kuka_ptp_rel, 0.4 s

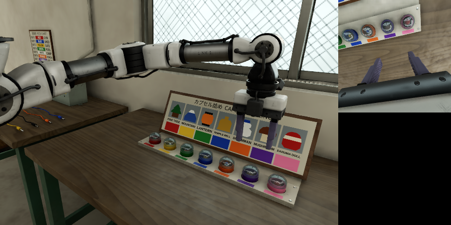R joints 0 97 85 84 -96 -95 -86, 671 -389 171, 2 -1 -100, 3 -100 1, 64. Torso joints 642. Base. Camera 137 -526 416, 75 58 -33, 62 -79 2

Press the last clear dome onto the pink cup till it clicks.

PTP_REL {A1 -11.22, A2 -0.24, A3 -2.62, A4 22.22, A5 -2.20, A6 0.47, A7 -11.22}
